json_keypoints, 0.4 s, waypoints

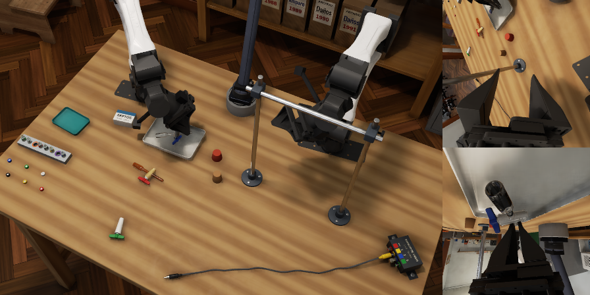R 178 -116 814, -18 65 -74, -89 -43 -16, 8. L 164 160 954, 21 -58 -79, -52 62 -59, 60. Camera 995 286 2013, -54 -19 -82, -33 94 0
{"right": {"points": [198.8, -194.4, 902.7, 190.1, -110.3, 816.4, 165.2, -122.2, 811.7]}, "left": {"points": [138.8, 229.9, 1048.3, 143.3, 185.0, 930.1, 184.7, 135.6, 977.5]}}

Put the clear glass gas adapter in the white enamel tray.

{"right": {"points": [199.1, -193.8, 888.6, 187.3, -111.0, 801.9, 169.5, -119.5, 798.6]}, "left": {"points": [138.6, 229.9, 1048.2, 143.2, 185.0, 930.0, 184.5, 135.7, 977.5]}}
